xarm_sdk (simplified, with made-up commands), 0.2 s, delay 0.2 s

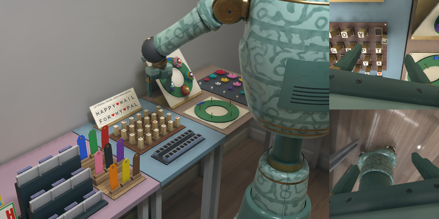R 379 -161 86, 0 0 -100, 0 -100 0, 110. L 379 493 124, 0 0 -100, 66 -75 0, 89. Base. Camera -1210 314 924, 87 8 -49, 10 -99 1
right.set_servo_cartesian([378.7, -161.0, 85.8, 180.0, 0.0, 0.0])
right.set_gripper_position(850)
left.set_servo_cartesian([378.7, 492.8, 124.0, -179.8, 0.1, 41.0])
left.set_gripper_position(691)
base.move(0.0, 0.0, 0.0)

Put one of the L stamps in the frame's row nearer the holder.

right.set_servo_cartesian([378.7, -161.1, 85.4, 180.0, 0.0, 0.0])
left.set_servo_cartesian([380.3, 493.3, 96.3, -180.1, -0.2, 41.6])
left.set_gripper_position(250)
